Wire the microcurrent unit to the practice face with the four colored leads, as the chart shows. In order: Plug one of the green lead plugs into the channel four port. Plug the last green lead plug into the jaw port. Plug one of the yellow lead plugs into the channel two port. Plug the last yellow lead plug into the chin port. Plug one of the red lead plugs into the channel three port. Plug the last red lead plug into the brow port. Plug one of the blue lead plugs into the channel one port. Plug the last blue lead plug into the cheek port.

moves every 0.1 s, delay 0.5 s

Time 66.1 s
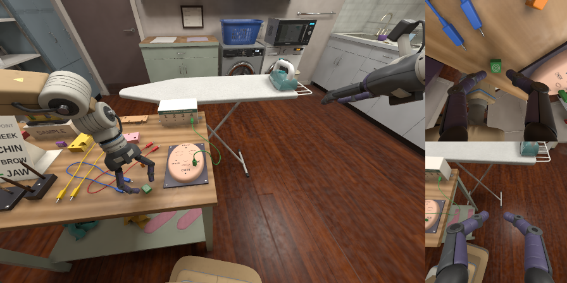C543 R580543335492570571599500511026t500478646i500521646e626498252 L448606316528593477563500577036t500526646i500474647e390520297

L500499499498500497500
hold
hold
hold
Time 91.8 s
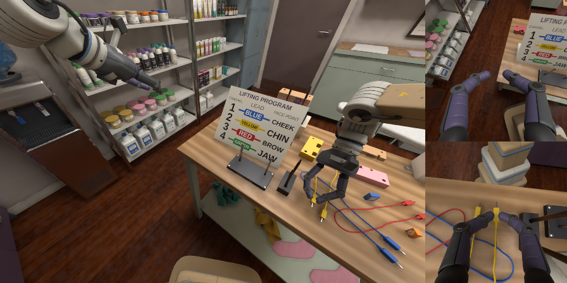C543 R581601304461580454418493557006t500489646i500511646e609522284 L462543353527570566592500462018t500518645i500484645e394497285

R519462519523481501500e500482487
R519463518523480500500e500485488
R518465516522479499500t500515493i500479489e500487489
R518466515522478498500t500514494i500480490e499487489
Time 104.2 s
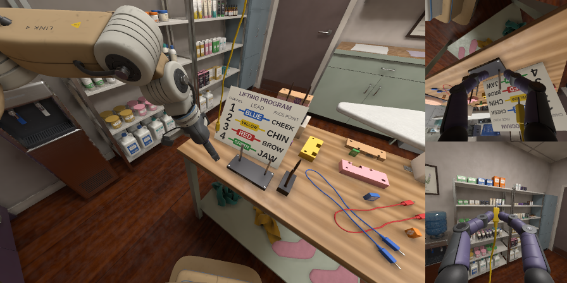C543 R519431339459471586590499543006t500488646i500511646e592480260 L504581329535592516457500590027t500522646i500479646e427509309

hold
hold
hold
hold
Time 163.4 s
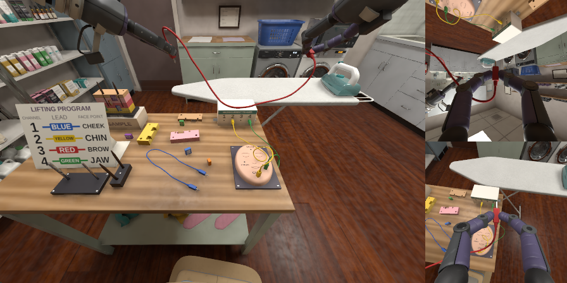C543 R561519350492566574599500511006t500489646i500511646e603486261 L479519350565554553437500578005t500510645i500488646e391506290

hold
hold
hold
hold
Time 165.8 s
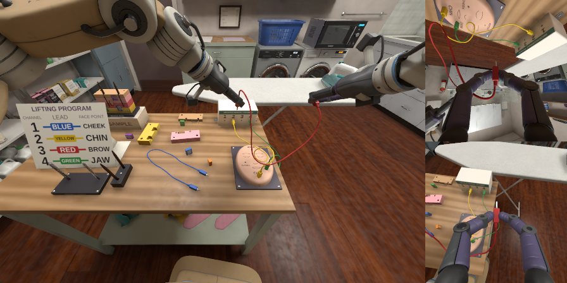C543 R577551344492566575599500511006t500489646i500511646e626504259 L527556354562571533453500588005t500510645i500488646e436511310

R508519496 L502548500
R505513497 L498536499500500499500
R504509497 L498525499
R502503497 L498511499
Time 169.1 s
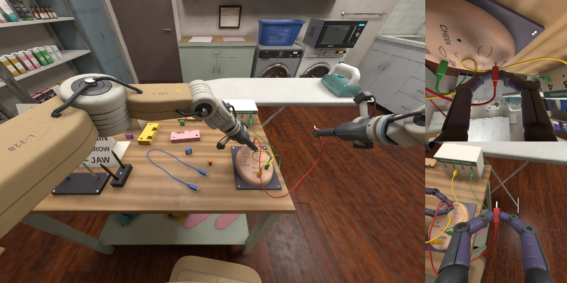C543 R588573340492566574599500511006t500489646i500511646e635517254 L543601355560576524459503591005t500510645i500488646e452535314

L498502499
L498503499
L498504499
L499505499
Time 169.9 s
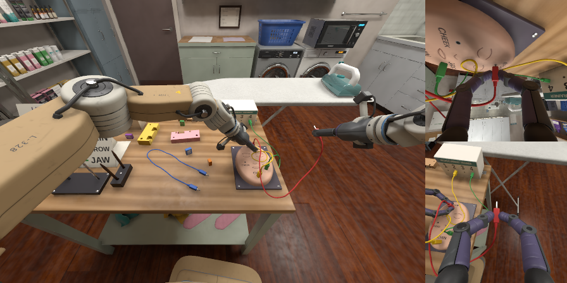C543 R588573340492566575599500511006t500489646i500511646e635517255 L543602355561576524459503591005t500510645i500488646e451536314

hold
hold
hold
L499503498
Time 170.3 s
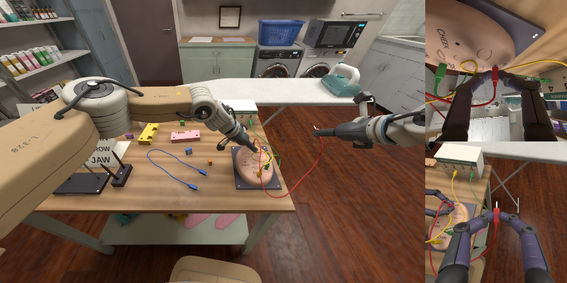C543 R588573340492566575599500511006t500489646i500511646e635517255 L543602355561575525459503591005t500509644i500488646e452536315

L499501498
L499499498
L499497498
hold
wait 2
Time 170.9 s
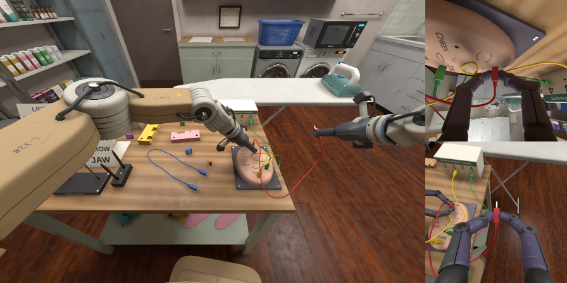C543 R588573341492566574599500511006t500489646i500511646e635517255 L543603355561576524459503591005t500509644i500488646e452537315

hold
L499497498
hold
hold
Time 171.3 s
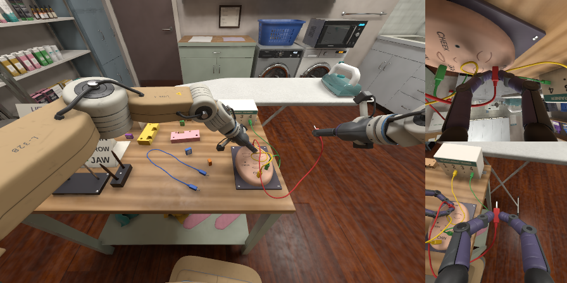C543 R588573340492566574599500511006t500489646i500511646e635517254 L543603355560576524459503591005t500510645i500488646e452536314

Lt500475485i500539474
Lt500484492i500527485
Lt500499499i500507496
Lt500507501i500495500
R499499499 Lt500508501i500493500
Lt500507501i500493501
Lt500503501i500496501
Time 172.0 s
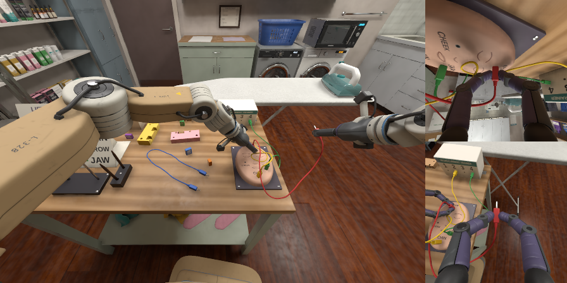C543 R588573340492566574599500511006t500489646i500511646e635517254 L543603354560576524459503591005t500510645i500488646e451536314

Li500499500
Ri500481491 L498496499t500503500i500496500
L495487497
L490476495i500497500
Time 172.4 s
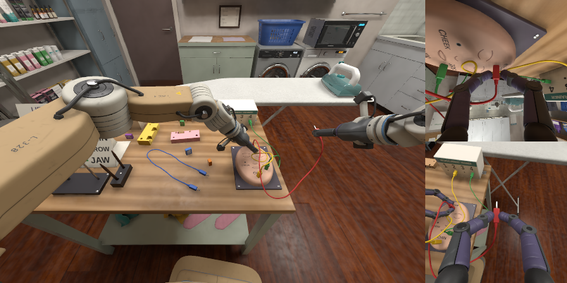C543 R588573340492566574599500511006t500489646i500511646e635517254 L543602355560576524459503591017t500517646i500484646e451536314

L483465494
L477458493500499500500
L467458494500498500500
L460462495501497499500
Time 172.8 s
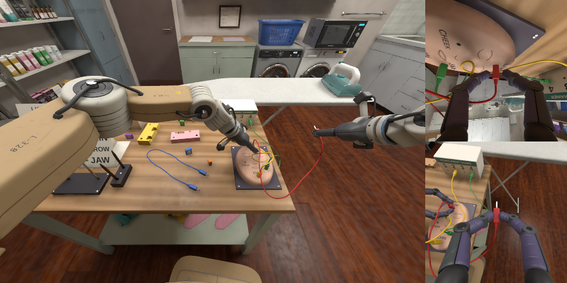C543 R588573340492566574599500511006t500489646i500512646e635517254 L543602354560576524459503591023t500520646i500481646e451536314

L456468496501496499500e459481495
L454470497501495500500e460482492
L452470498501495500500e459484489
L453472498500496499500e460487487
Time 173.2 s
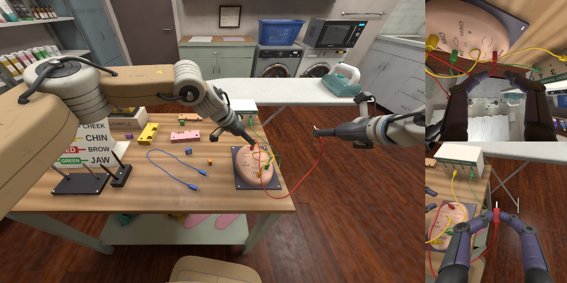C543 R588573340492566574599500511006t500489646i500512646e635517254 L535587352560576526458503591027t500522646i500479647e444528315

L453472498500495499500e461489485
L453471498501495499500
L453471498501495499500
L452470498501496499500
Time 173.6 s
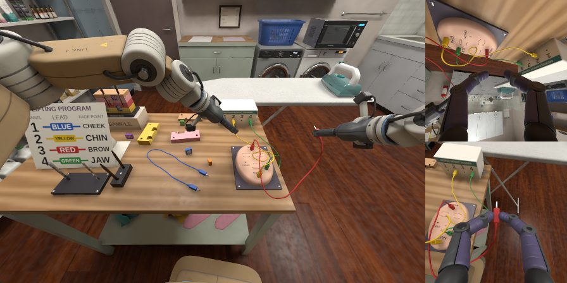C543 R588573340492566574599500511006t500489646i500512646e636517254 L517573351559574531452501588027t500522646i500479647e426519313

L452470498501496499500
L453471498501495499500
L454471498501495499500
L457474497501496500500
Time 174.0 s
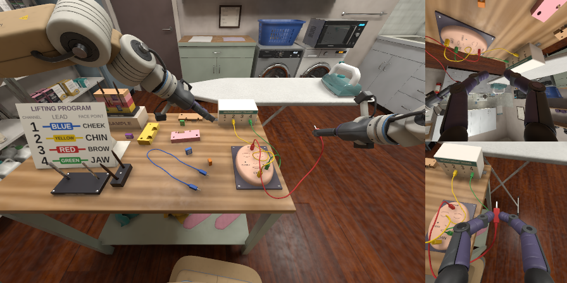C543 R588572340492566574599500511006t500489646i500512646e636517254 L496560351558572537445501584027t500522646i500479647e405514304

L466479498501497500500
L476484499500497500500e490496488
L489492499
hold
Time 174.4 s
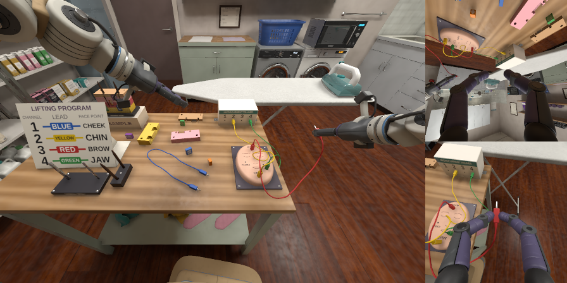C543 R588572340492566574599500511006t500489646i500512646e636517254 L476548351557570543440500580027t500522646i500479647e391513294

L500499499500500500500
hold
B500500502
B499500510
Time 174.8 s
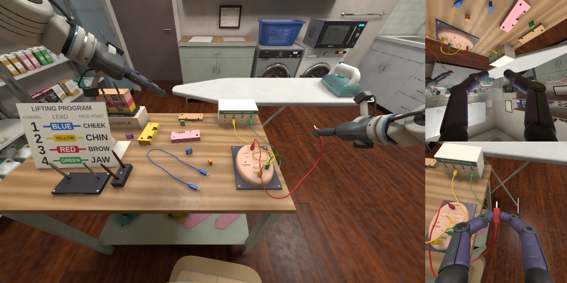C543 R588573340492566574599500511006t500489646i500512646e636517254 L466542351556569545437500578027t500522646i500479647e386512289

B497500524
B495500538
B493501551
B492501562
B492501570
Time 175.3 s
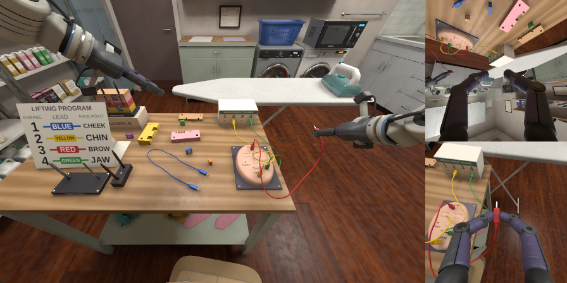C543 R588573340492566574599500511006t500489646i500512646e636517254 L466542351556570545437500578027t500522646i500479647e386512289

L499499499 B491501575
B491501574
B491501571
B492501564
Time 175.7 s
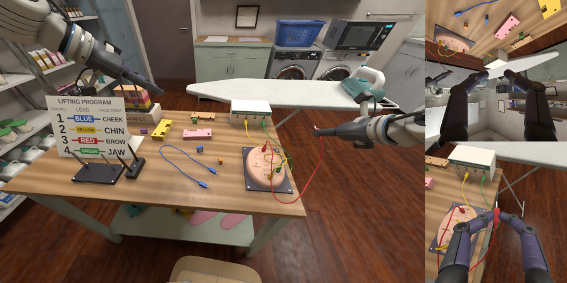C543 R588573340492566574599500511006t500489646i500512646e636517254 L466542350556570545437500578027t500522646i500479647e385512288

B493500553
B495500541
B497501526
hold
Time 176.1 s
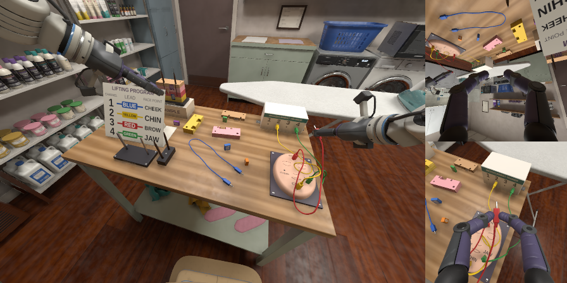C543 R588573340492566574599500511006t500489646i500512646e635517257 L466542351556569545437500578027t500522646i500479647e384512285

hold
hold
hold
hold
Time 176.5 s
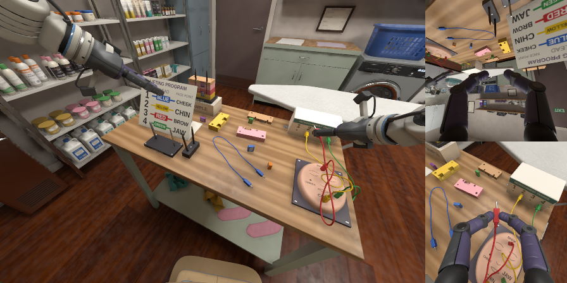C543 R588573340492566574599500511006t500489646i500512646e636517255 L466542351556569545437500578027t500522646i500479647e385512288

hold
R505500501498503501500
R512503504495507502500
R519506507491512502500
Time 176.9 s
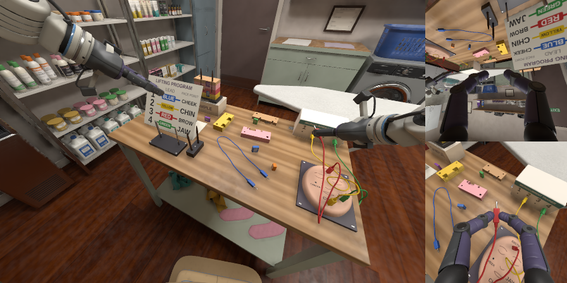C543 R588573340492566574599500511006t500489646i500512646e636517254 L466542351556570545437500578027t500522646i500479647e386512289

R524507510489516503500
R526508511489519503500t500515493i500479490
R528509512489520502500i500480491
R528509512490520500500t500517492i500477489
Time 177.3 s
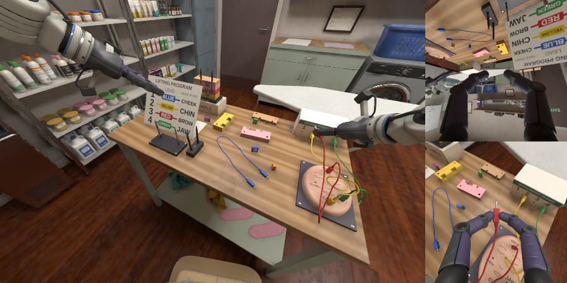C543 R590573341493568573600501508006t500489646i500512646e636517255 L466542351556570545437500578027t500522646i500479647e386512289

R528512512490521500500t500519490i500473485
R527522514492520499500t500522488i500469482
R525531516494516499500t500524486i500465479
R519536514497510499500t500527484i500462475
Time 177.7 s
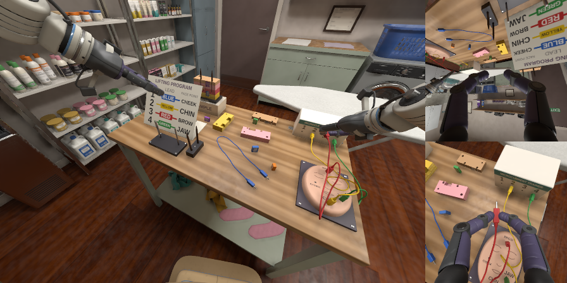C543 R602578346508580560598505480006t500489646i500512646e630514262 L466542351556570545437500578027t500522646i500479647e386512289

R512537511t500528483i500461473
R506530508
R503519505501500499500t500527484
R501509502t500525486i500463477
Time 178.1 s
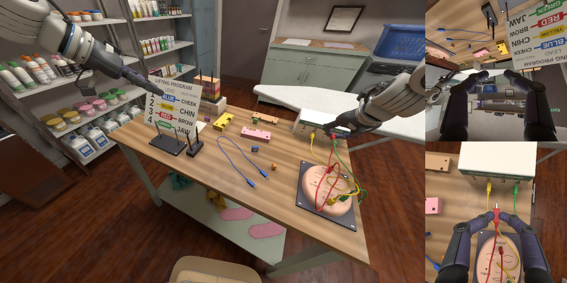C543 R613585351521586547590501456006t500489645i500512646e623515270 L466542351556570545437500578027t500522646i500479647e386512288

Rt500519490i500471484
Rt500513494i500479490
Ri500480491
hold
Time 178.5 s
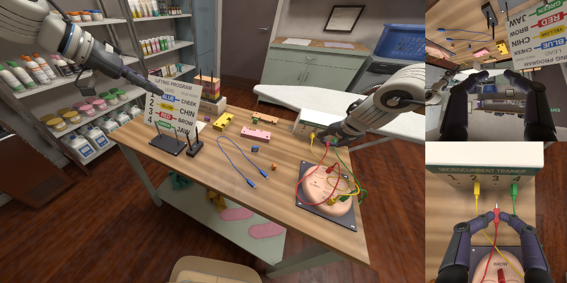C543 R617599356524587543587500451005t500490645i500512646e620522277 L466542350556570545437500578027t500522646i500479647e385512288

hold
hold
hold
R503501504
R506503510500499500500
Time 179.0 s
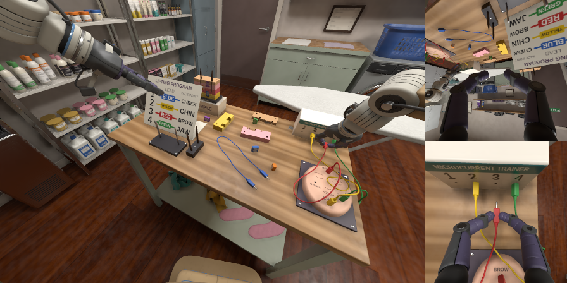C543 R617601356525586544587500451006t500489646i500512646e619524278 L466542350556570545437500578027t500522646i500479647e385512288

R507505513
R506505513500499500500
R506503512
R506500510501499500500
R505499507
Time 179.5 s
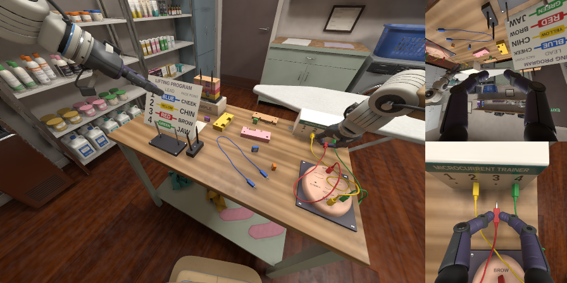C543 R618601357525586544587500451006t500489646i500512646e619524278 L466542350556570545437500578027t500522646i500479647e385512288

R504498505
R502499504
R502499503
hold
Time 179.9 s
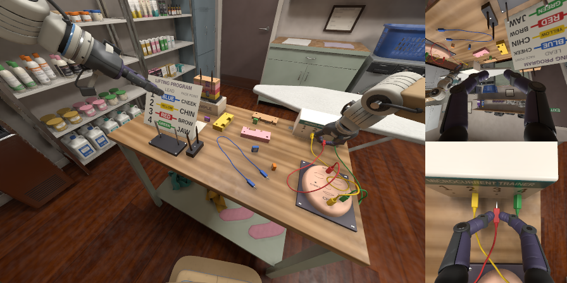C543 R621604363524587543588500452006t500489646i500512646e615527282 L466542350556570545437500578027t500522646i500479647e385512288

Rt500516493i500476488
Rt500519491i500472485
Rt500521489i500468482
Rt500525485i500463476
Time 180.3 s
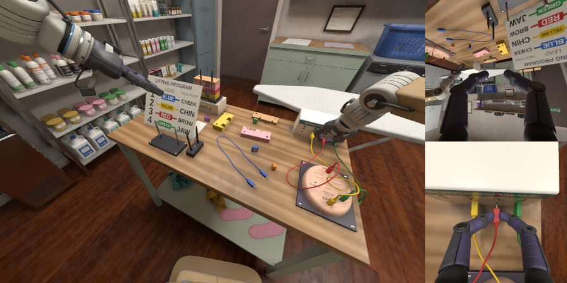C543 R622604366524587544588500452006t500489646i500512646e613528283 L466542350556570545437500578027t500522646i500479647e385512288

R502499501t500527484i500460473
R502499502
hold
R501499500
hold
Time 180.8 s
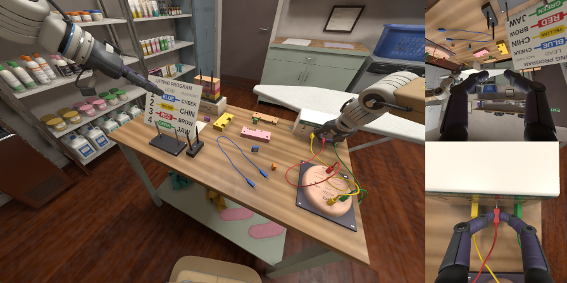C543 R623604367524587544588500452006t500490646i500512646e613528283 L466542351556569545437500578027t500522646i500479647e386512288

hold
R501499501
R502499502
R503499503
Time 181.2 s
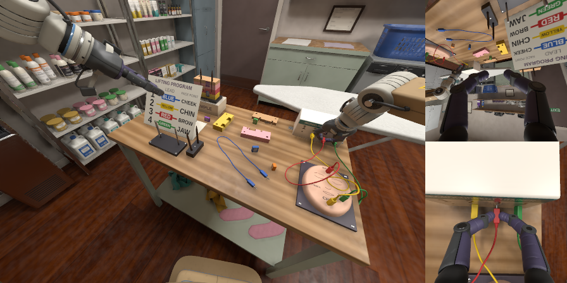C543 R623604367524587544588500453005t500490645i500512646e612529284 L466542351556570545437500578027t500522646i500479647e386512288

R503499503
R504499504
R504499505
R504499506
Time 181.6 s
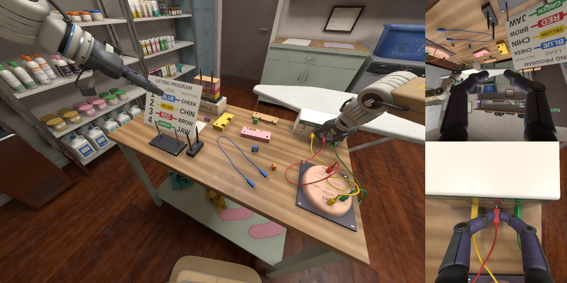C543 R623604368524587544588500452005t500490645i500512646e612529285 L466542351556569545437500578027t500522646i500479647e386512289

R504500505
hold
hold
hold
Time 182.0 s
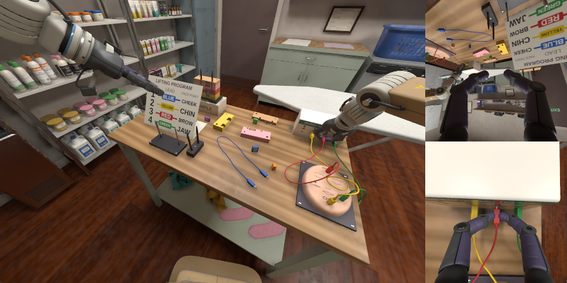C543 R624604369524587544588500453005t500490645i500512646e611529286 L466542351556569545437500578027t500522646i500479647e386512289

R503499501
R501499499
R501499497
R500499496
hold
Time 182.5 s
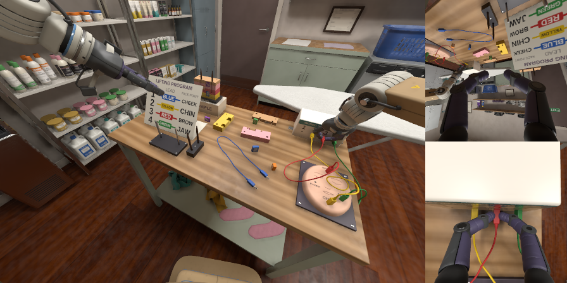C543 R624604370524587544588500452005t500490645i500512646e610530286 L466542351556569545437500578027t500522646i500479647e386512289

hold
Rt500524486i500463476
Rt500511495i500482492
Rt500499500i500500501
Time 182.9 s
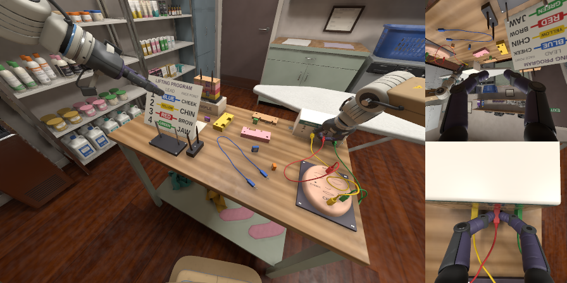C543 R624604369524586544588500452005t500490645i500512646e611529285 L466542351556570545437500578027t500522646i500479647e386512289

Rt500498500i500502500
Rt500496500i500505500
hold
hold
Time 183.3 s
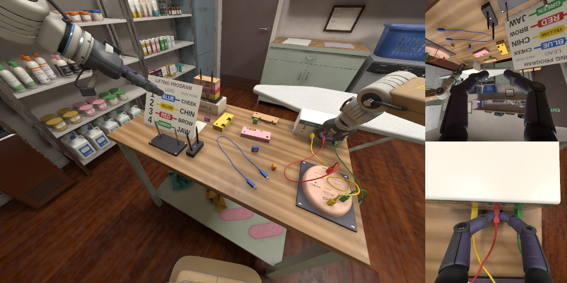C543 R624604368524586544588500452005t500490645i500512646e612529284 L466542350556570545437500578027t500522646i500479647e385512288

Rt500498500
R499498498t500497500i500502500
R498490496t500494500i500505500
R497479493
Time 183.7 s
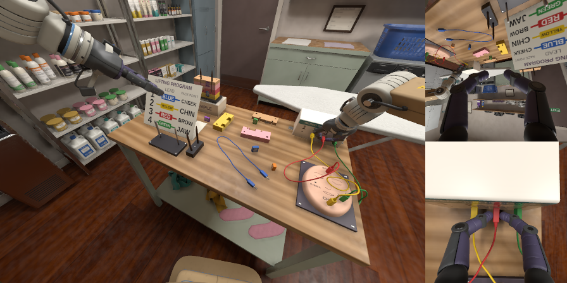C543 R624604368524586544588500452012t500486646i500515646e612529284 L466542350556569545437500578027t500522646i500479647e385512288

R493467488
R489456483500498500500
R481451478502494500500e511468481
R474454475503490501500
R469457473504487501500
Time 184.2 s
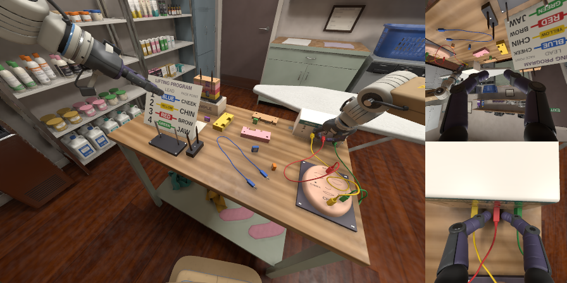C543 R623603368524586544588500452020t500482646i500518646e612528284 L466542350556570545437500578027t500522646i500479647e385512288

R467460474504485501500
R465460474505484500500
R466461474505485499500
R466461474506485499500
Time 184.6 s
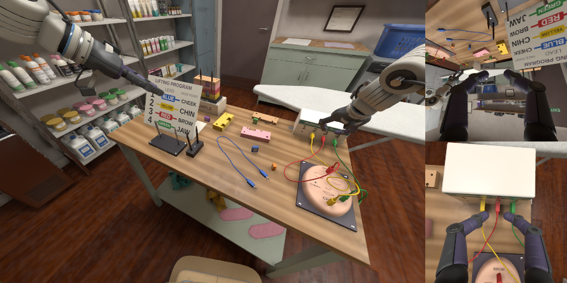C543 R617584361522585548591501458027t500478646i500521647e619514274 L466542350556570545437500578027t500522646i500479647e385512288

R465460473507485499500
R465461473507485499500
R466462474507486499500
R470467477506488498500
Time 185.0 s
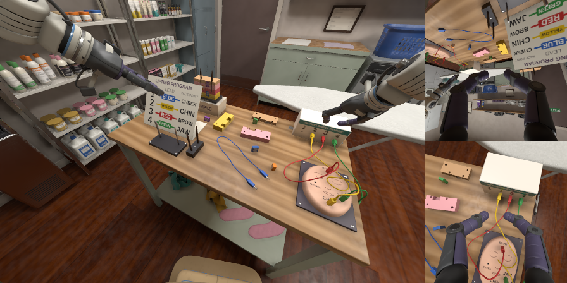C543 R605570352512582556597503475027t500478646i500521647e624509266 L466542350556570545437500578027t500522646i500479647e385512288

R477474483505491499500
R486484489503494499500
R494493495e498495496
R499498498e498497499
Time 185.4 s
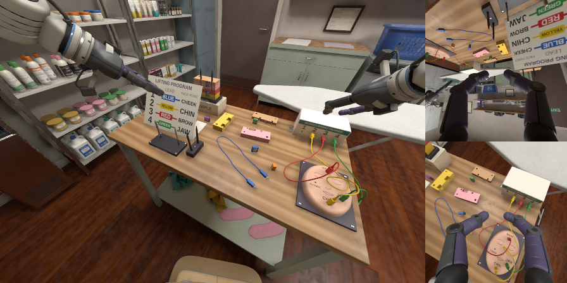C543 R588552340499574567600502499027t500478646i500521647e627502255 L466542351556570545437500578027t500522646i500479647e386512289

hold
hold
B502506507
B506519520
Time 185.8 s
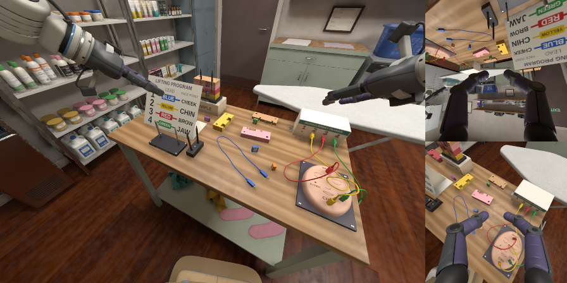C543 R581543335493570571600500509027t500478646i500521647e627499253 L466542351556569545437500578027t500522646i500479647e386512289

B511534534
B514543543
B515546545
B514541541
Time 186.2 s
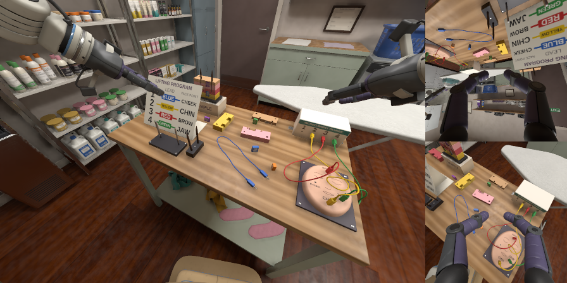C543 R580543334493570571600500510027t500478646i500521647e626499252 L466542351556570545437500578027t500522646i500479647e386512289

B510528528
B504512512
hold
hold
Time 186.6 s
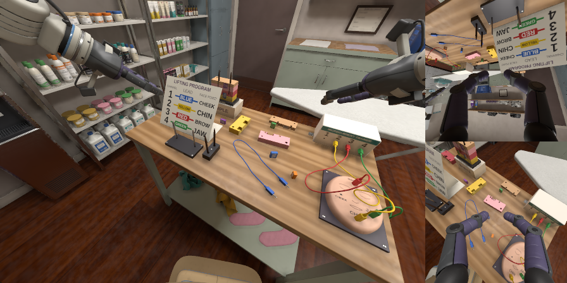C543 R579543335493570571599500510027t500478646i500521647e625498253 L465542351556570545437500578027t500522646i500479647e385512289

hold
hold
hold
hold
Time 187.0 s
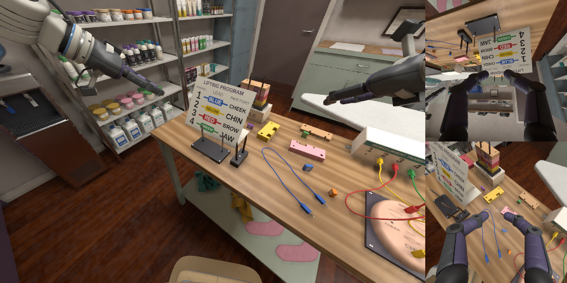C543 R581542334494570571600499510027t500478646i500521647e629499250 L467542350556569545437500578027t500522646i500479647e388511288

hold
hold
hold
R499502496497504503500
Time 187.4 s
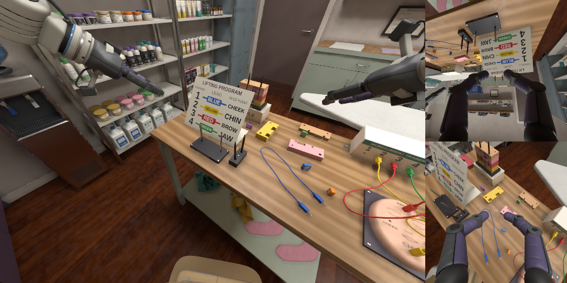C543 R580543335493570571599500510027t500478646i500521647e626499252 L466542351556570545437500578027t500522646i500479647e386512289

R499505493493508507500e493493502
R498509491489514510500e489489503
R498512489487518512500e486487504
R498514487485521512500e484487506
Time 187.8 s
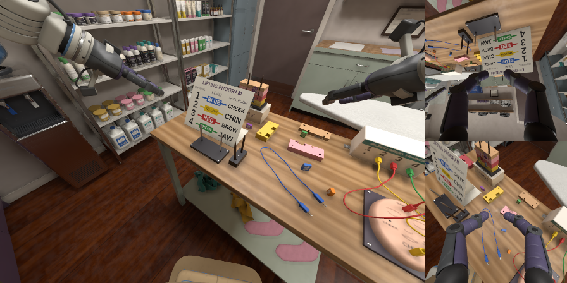C543 R580543335493570571599500510027t500478646i500521647e626499252 L466542351556570545437500578027t500522646i500479647e386512289

R498514487485522511500e483489508
R498514487485524510500e481488509
R497514487485524509500e481490510
R497513488486525508500e479490511
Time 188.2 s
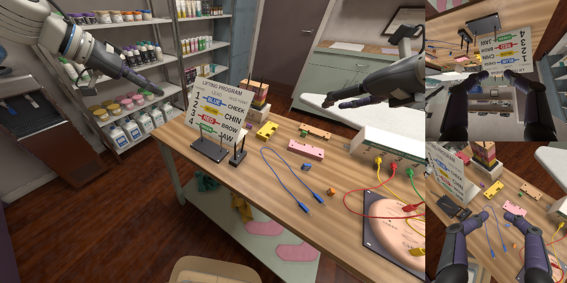C543 R580545332494575565600509499027t500478646i500521647e624496252 L466542351556570545437500578027t500522646i500479647e386512289

R498514488487525506500e479492511
R498513488487526505500e480495514
R498513488487526504500e479496515
R498514488488527503500e478496514
